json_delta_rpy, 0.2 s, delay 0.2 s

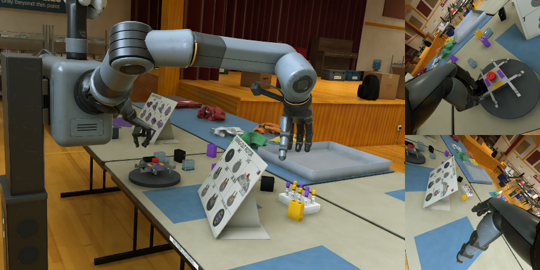R 440 -558 1182, -1 0 -100, 84 54 -1, 96, tips 17 -13 122, 29 106 123, 6 107 125, -18 107 121. L 425 360 961, -1 10 -100, -100 -7 0, 18, tips 17 -30 123, 25 -64 125, 6 -64 125, -13 -40 67. Base. Camera -249 -1249 1425, 51 83 -23, 86 -51 8

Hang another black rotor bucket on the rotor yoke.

{"left": {"position": {"x": 8.9, "y": 22.1, "z": -13.7}, "rotation": {"roll": -3.4, "pitch": -0.4, "yaw": 8.5}, "grip": 0.47, "thumb": {"thumb_x": 0.0, "thumb_y": 10.8, "thumb_z": 0.0}, "index": {"index_x": 1.1, "index_y": -10.9, "index_z": 0.0}, "middle": {"middle_x": 0.0, "middle_y": -10.9, "middle_z": 0.0}}}
